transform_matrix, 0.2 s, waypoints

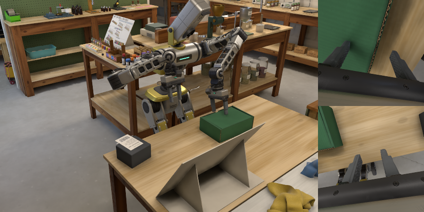R 406 -289 215, 26 0 -97, 0 -100 0, 40. L 448 -14 79, 25 0 -97, -97 2 -25, 85. Base. Camera 1437 -1091 842, -74 50 -46, 57 82 -1
right matrix: 0.967 0.003 0.257 0.406 0.003 -1.000 -0.001 -0.289 0.257 0.002 -0.967 0.215; gripper: 0.040
left matrix: -0.020 -0.968 0.251 0.448 -1.000 0.020 -0.003 -0.014 -0.002 -0.251 -0.968 0.079; gripper: 0.085
base: 0.000 0.000 0.000

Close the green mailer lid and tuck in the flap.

right matrix: 0.966 0.002 0.257 0.405 0.003 -1.000 -0.001 -0.289 0.257 0.001 -0.966 0.215
left matrix: -0.012 -0.970 0.242 0.448 -1.000 0.012 -0.004 -0.012 0.002 -0.242 -0.970 0.113
